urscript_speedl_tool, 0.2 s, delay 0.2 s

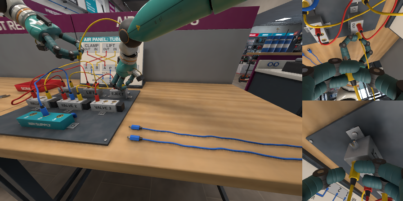R -126 147 459, -30 83 47, -58 24 -78, 16, tips 0 -18 131, 12 10 129, -12 20 131. L -263 13 410, 74 66 11, 13 -31 94, 0, tips 0 8 130, 12 0 129, -12 -13 131. Base. Head 0 26. Camera 1058, 0 43 90, 100 0 0

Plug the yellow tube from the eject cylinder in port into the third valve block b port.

speedl(in_tool([-0.027, -0.012, -0.119, 0.02, -0.02, -0.01]), a=5) # right
rq_move(214) # right
set_thumb([0.000, 0.000, 0.000]) # right
set_index([0.000, 0.006, 0.004]) # right
set_middle([0.000, 0.000, 0.000]) # right
speedl(in_tool([-0.054, -0.037, 0.048, -0.20, 0.15, -0.27]), a=5) # left
rq_move(255) # left
set_thumb([0.000, -0.013, -0.009]) # left
set_index([0.000, 0.014, -0.005]) # left
set_middle([0.000, 0.011, -0.010]) # left
set_base([0.000, 0.000, 0.00])
set_head([0.00, 0.00])
